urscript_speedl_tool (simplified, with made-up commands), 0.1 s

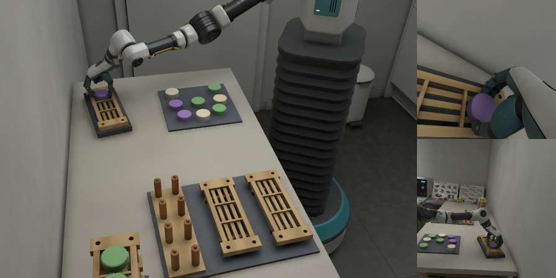R -393 858 1386, 0 100 2, -100 0 -4, 45, tips 15 15 125, 24 74 125, 6 75 125, -10 43 56, -22 41 51. Base. Camera 912, 1 61 79, 100 -1 0

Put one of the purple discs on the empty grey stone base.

speedl(in_tool([-0.001, 0.004, -0.005, 0.00, 0.00, 0.00]), a=5)
rq_move(174)
set_thumb([-0.007, -0.092, 0.011])
set_index([0.005, 0.037, 0.007])
set_middle([0.001, 0.035, 0.010])
set_ring([0.000, 0.000, 0.000])
set_little([0.000, 0.000, 0.000])
set_base([0.000, 0.000, 0.00])
